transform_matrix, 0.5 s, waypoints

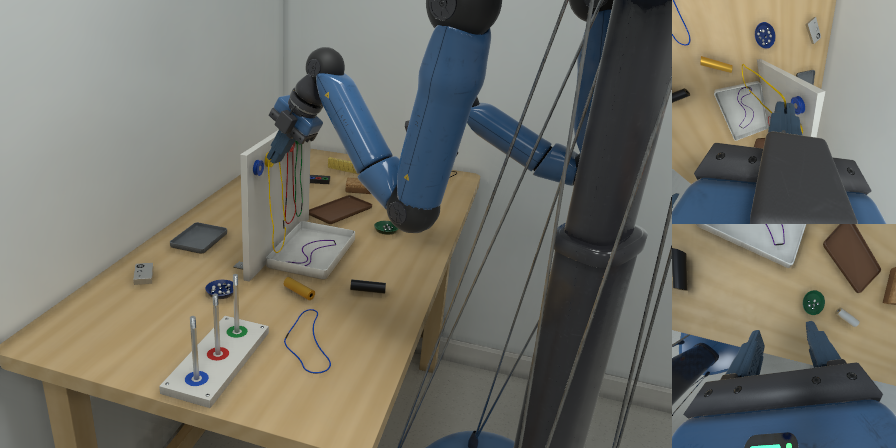R 386 -104 193, 35 12 -93, 82 -52 24, 60. L 472 276 315, 43 20 -88, 85 22 47, 2. Base. Camera -542 1046 756, 66 -62 -42, -67 -74 4
right matrix: 0.450 0.823 0.347 0.386 0.848 -0.516 0.124 -0.104 0.281 0.239 -0.929 0.193; gripper: 0.060
left matrix: -0.289 0.853 0.435 0.472 0.955 0.221 0.200 0.276 0.074 0.473 -0.878 0.315; gripper: 0.002
base: 0.000 0.000 0.000

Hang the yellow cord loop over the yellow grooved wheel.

right matrix: 0.449 0.823 0.347 0.386 0.848 -0.516 0.125 -0.104 0.282 0.238 -0.929 0.193
left matrix: -0.456 0.759 0.465 0.506 0.890 0.383 0.248 0.201 0.010 0.527 -0.850 0.320; gripper: 0.000
